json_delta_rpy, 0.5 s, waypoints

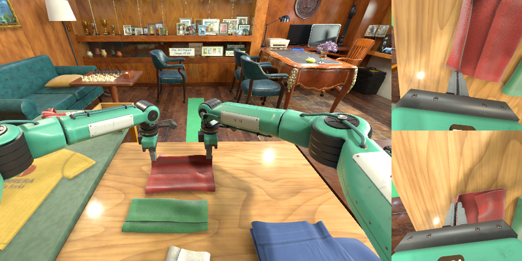R 732 -55 836, -1 0 -100, -100 -5 1, 5. L 719 174 835, 1 0 -100, -100 -6 -1, 3. Base. Head 0 32. Camera 147 0 1327, 85 0 -53, 0 -100 0

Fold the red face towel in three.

{"right": {"position": {"x": -32.2, "y": -1.2, "z": 9.7}, "rotation": {"roll": -0.1, "pitch": -0.2, "yaw": 0.0}, "grip": 0.05}, "left": {"position": {"x": -32.3, "y": -1.5, "z": 9.1}, "rotation": {"roll": -0.1, "pitch": -0.1, "yaw": -0.2}}, "base": {"forward": -0.1, "left": 0.0, "turn_left": 0.0}}
